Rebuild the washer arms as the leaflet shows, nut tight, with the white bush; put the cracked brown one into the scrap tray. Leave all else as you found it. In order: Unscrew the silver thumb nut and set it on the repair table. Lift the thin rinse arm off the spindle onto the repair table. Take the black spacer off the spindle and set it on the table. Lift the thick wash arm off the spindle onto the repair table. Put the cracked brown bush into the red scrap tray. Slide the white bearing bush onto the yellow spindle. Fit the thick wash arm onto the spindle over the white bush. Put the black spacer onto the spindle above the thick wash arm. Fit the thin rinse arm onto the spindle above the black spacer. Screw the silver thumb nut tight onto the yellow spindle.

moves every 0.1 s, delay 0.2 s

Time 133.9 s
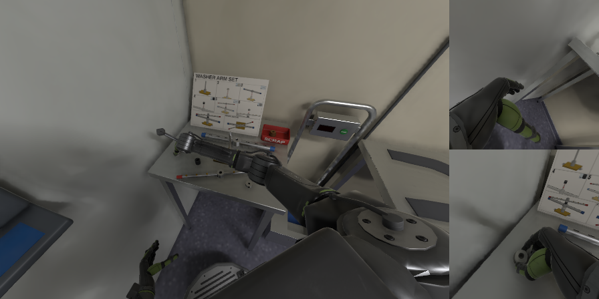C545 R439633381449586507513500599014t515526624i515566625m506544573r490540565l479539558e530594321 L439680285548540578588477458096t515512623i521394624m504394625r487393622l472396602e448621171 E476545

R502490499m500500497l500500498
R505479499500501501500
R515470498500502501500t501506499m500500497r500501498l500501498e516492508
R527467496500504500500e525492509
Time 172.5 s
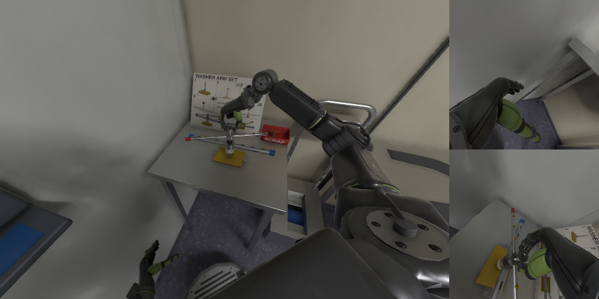C545 R505593375500600500408500538022t515528624i524565625m506565625r489543556l478542551e583570324 L439680285548540578588477458096t515512623i521394624m504394625r487393622l472396602e448621171 E476545

R500505499
R500505499
R500505499
R500504499e503498499
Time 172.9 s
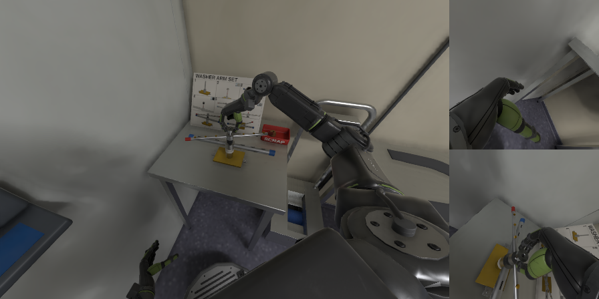C545 R505595375500600500408500538022t515528624i524565625m506565625r489543556l478542551e583571324 L439680285548540578588477458096t515512623i521394624m504394625r487393622l472396602e448621171 E476545

R499503499
hold
hold
hold
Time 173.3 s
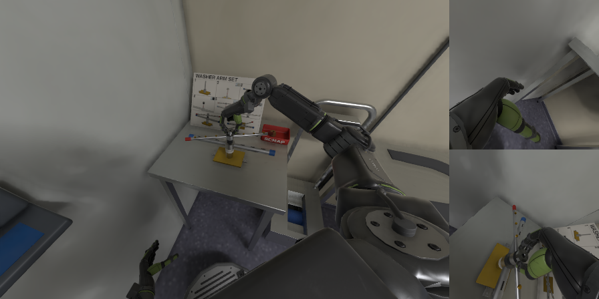C545 R505597375500600500408500538022t515528624i524565625m506565625r489543556l478542551e584571324 L439680285548540578588477458096t515512623i521394624m504394625r487393622l472396602e448621171 E476545

R498499500t500507499i499497500m500496499
R495499501500500499500t500501500i500500501m500499500
R490499503t500498500i500502500m500503500
R485500502t500499499i500504499m500504500
R482500489t500502499i500503499
R484500475i500502500
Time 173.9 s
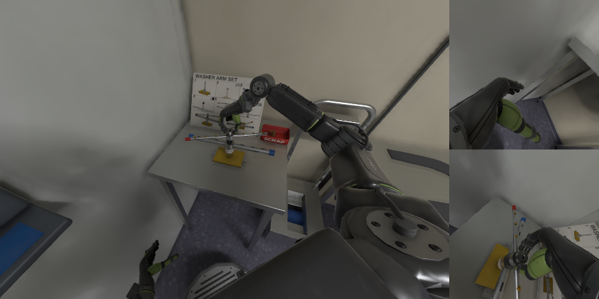C545 R503597376501600500408501538027t515523625i524565626m506565625r489543556l478542551e581571325 L438680285548540578588477458096t515512623i521394624m504394625r487393622l472396602e447621171 E476545

R501500473t503511499
R521499483m500501500r500499502l500499501
R526498504t500501500r500500504l501498503
R520498524t500499501i500501501r500499504l501497504
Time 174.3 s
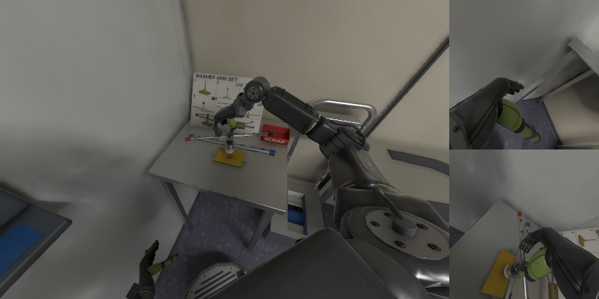C545 R500597368501600500408501538030t514524624i524569625m506569625r489543556l478542551e583572324 L439680285548540578588477458096t515512623i521394624m504394625r487393622l472396602e448621171 E476545

R516499536t500498501r501497504l501499505
R514501539i500501500r501498504
R499501530i498494499m499493498r500499503l500500503
R480500516i499494499m500499500
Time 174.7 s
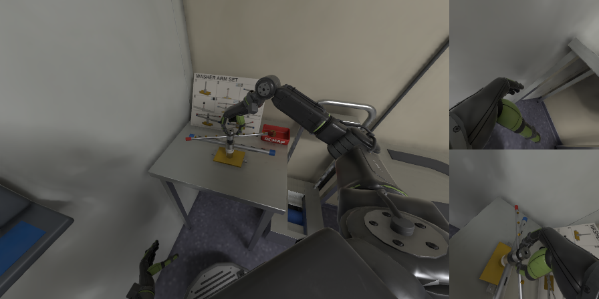C545 R508596376500600500407500537036t515525624i526575626m506575627r490541561l479539555e586571323 L439680285548539578588477458096t515512623i521394624m504394625r487393622l472396602e448621172 E476545

R474498493i500499500r500500502l500500502
R479498473r500500502
R484498463
R487499461t507502500
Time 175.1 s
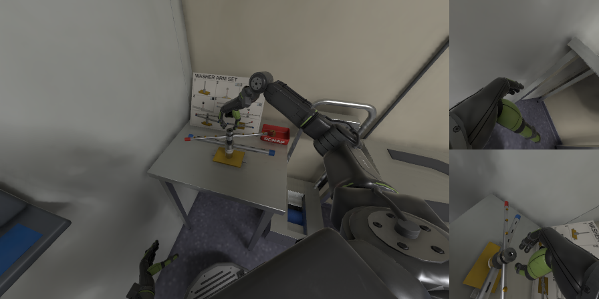C545 R503597382500600500407500538031t515524625i524569625m506569625r490540564l478539558e577571326 L439680285548540578588477458096t515512623i521394624m504394625r487393622l472396602e448621171 E476545

R501499467t513510500
R519499482
R525499505t501502500r500500501
R520499525t499500500e503494500
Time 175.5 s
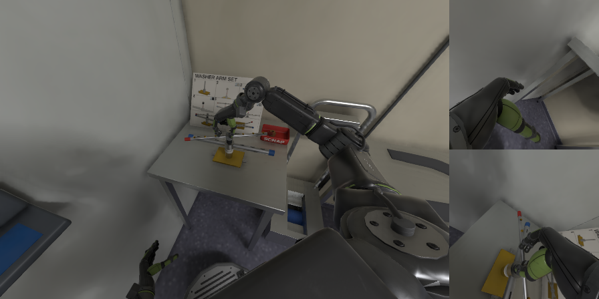C545 R500597368501600501407500538032t515523625i524569626m506570626r490540565l478539559e582572324 L438680285548540578588477458096t515512623i521394624m504394625r487393622l472396602e448621171 E476545

R516500536t498499500
R515501539m498492498
R499501530i498494499m499493498
R480499516i498494499m500499499
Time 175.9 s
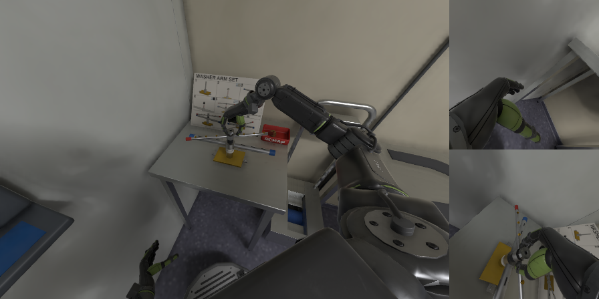C545 R508596376500600500407500537036t516524624i526575626m507575627r490540566l478539559e586571323 L439680285548539578588477458096t515512623i521394624m504394625r487393622l472396602e448621172 E476545

R474498493i499499500
R479498473
R484499463
R487499461t507502500
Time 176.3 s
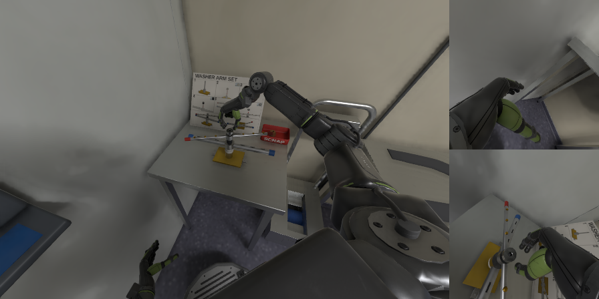C545 R503597382500600500407500538030t515524624i523569625m506569625r490540566l478539559e578571326 L439680285548540578588477458096t515512623i521394624m504394625r487393622l472396602e448621171 E476545

R500499467t513509500
R519498482t506507500
R525499506t501502500
R520500525t498500500
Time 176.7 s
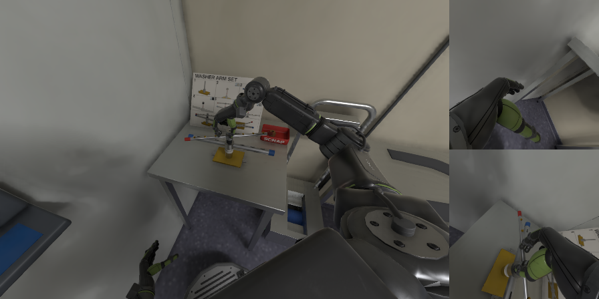C545 R500597368501600501407500538032t515523624i523570626m506570625r490540566l478539559e583572324 L438680285548540578588477458096t515512623i521394624m504394625r487393622l472396602e448621171 E476545

R516500535t498499500m500499500
R515500538m498492499
R499500530i499494499m499492499
R480500516i499494499m500498500
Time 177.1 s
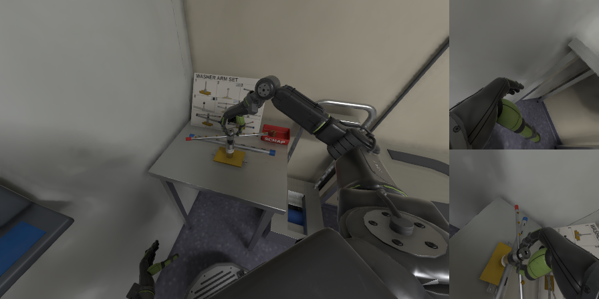C545 R508597375500600500407500537036t515524624i525575626m507575626r490540566l478539559e586571323 L439680285548539578588477458096t515512623i521394624m504394625r487393622l472396602e448621172 E476545

R474499493i500499500m500501500
R479498473e504500498
R484498463m500501500
R487499461t507502500
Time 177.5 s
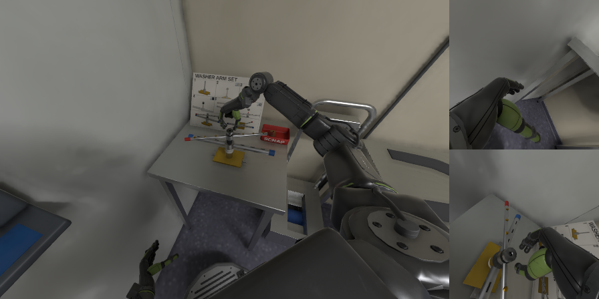C545 R503597382500600500407501538030t515524624i523569625m506569625r490540566l478539559e577572326 L439680285548540578588477458096t515512623i521394624m504394625r487393622l472396602e448621171 E476545

R500499468t512510500
R519499483
R525499506t501502500
R521499525t499500500
